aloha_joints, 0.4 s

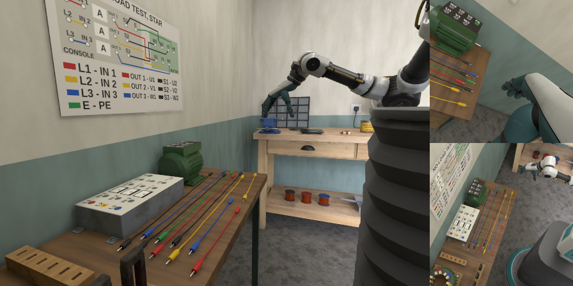R joints 7 56 122 46 -81 27, 450 -386 269, 0 0 -100, 100 0 0, 96, tips 15 -12 123, 21 106 124, 4 101 125, -13 104 122, -28 104 103. Torso joints 428. Base. Camera 162 483 306, 56 -81 -17, -82 -57 -2
[0.122, 0.975, 2.135, 0.810, -1.405, 0.465, 1.00, 0.015, -0.012, 0.123, 0.021, 0.106, 0.124, 0.004, 0.101, 0.125, -0.013, 0.104, 0.122, -0.028, 0.104, 0.103, 0.428, 0.000, 0.000, 0.000]

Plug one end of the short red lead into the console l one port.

[0.122, 0.975, 2.135, 0.811, -1.405, 0.465, 0.74, 0.015, -0.012, 0.123, 0.016, 0.106, 0.124, 0.006, 0.044, 0.078, -0.010, 0.040, 0.069, -0.021, 0.039, 0.064, 0.428, 0.000, 0.000, 0.000]
